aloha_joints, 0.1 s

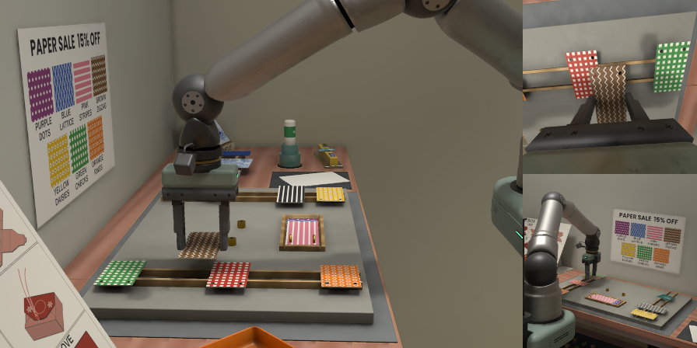R joints -36 56 -33 75 32 58 87, 646 181 70, 0 0 -100, 100 0 0, 56. Torso joints 520. Base. Camera 490 1142 422, 6 -97 -24, -100 -6 -1
[-0.621, 0.972, -0.578, 1.316, 0.565, 1.011, 1.520, 0.51, 0.520, 0.000, 0.000, 0.000]

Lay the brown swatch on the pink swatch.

[-0.623, 0.873, -0.580, 1.521, 0.561, 0.915, 1.435, 0.51, 0.520, 0.000, 0.000, 0.000]
